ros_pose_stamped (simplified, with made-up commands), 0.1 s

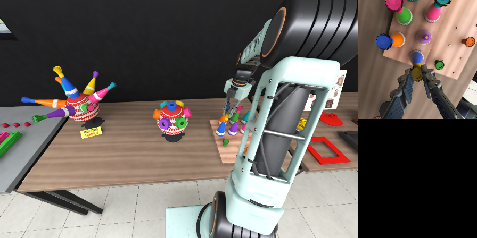R 500 -174 178, 1 0 -100, -83 -56 0, 19. Base. Camera 1 129 660, 70 -5 -71, -7 -100 0
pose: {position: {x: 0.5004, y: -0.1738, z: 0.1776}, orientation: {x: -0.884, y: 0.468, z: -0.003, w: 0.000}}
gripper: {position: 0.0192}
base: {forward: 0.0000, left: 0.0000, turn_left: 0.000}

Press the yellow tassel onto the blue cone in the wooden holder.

pose: {position: {x: 0.5003, y: -0.1746, z: 0.1775}, orientation: {x: -0.884, y: 0.468, z: -0.003, w: 0.000}}
gripper: {position: 0.0156}
base: {forward: 0.0000, left: 0.0001, turn_left: 0.000}
